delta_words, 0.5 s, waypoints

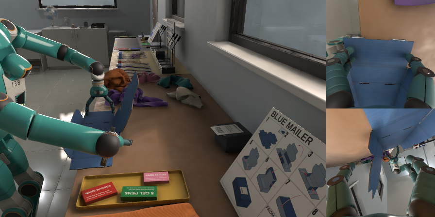R -191 476 875, -14 40 91, -97 -26 -4, 116, tips 0 -68 146, 12 65 146, -12 65 147. L -338 559 1325, -1 100 -1, 99 2 15, 116, tips 0 67 145, 12 -67 146, -12 -66 146. Base. Camera 576, 0 38 93, 100 0 0

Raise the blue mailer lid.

R left 43 down 7 near 14 tipnear 19 ccw 11 tipright 12 open 1t500500500i500500500m500500500 L left 1 down 16 ccw 1 tipright 1 close 15t500495502i500515504m500510503 B500500500
